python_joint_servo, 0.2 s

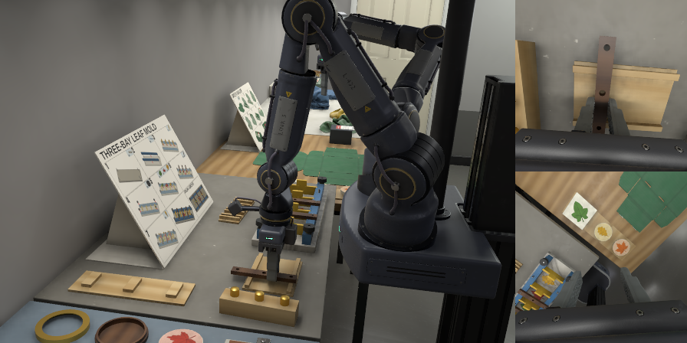R joints -58 -37 -68 87 -55 99 25, 242 -562 312, 0 0 -100, -71 -71 0, 57. L joints -23 41 -28 134 -12 9 11, 312 195 28, 0 0 -100, -4 -100 0, 19. Torso joints 590. Base. Camera 187 1147 570, 16 -94 -31, -98 -18 3
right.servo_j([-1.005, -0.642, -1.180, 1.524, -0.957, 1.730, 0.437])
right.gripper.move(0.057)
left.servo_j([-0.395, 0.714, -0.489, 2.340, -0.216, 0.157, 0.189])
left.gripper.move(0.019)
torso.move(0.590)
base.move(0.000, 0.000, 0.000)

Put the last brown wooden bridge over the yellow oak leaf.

right.servo_j([-1.003, -0.643, -1.178, 1.525, -0.957, 1.730, 0.437])
left.servo_j([-0.474, 0.595, -0.527, 2.350, -0.225, 0.280, 0.195])
left.gripper.move(0.000)
